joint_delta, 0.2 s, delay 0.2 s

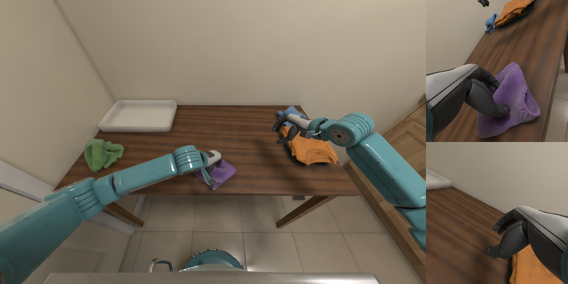R joints 30 49 -19 115 47 -62 39, 537 -254 953, 16 35 -92, 98 0 18, 41, tips 15 19 124, 21 75 125, 4 75 125. L joints 50 23 -70 106 24 -69 41, 456 -1 827, 2 -1 -100, -83 56 -2, 47, tips 15 -16 124, 21 -78 125, 4 -78 125. Torso joints 300. Base. Head 0 49. Camera 149 0 1353, 66 0 -75, 0 -100 0

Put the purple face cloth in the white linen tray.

R500500500500500500500499t500500500i500500500m500499500 L521536476514604567367499t500501500i500502500m500501500 B500500500 E501500
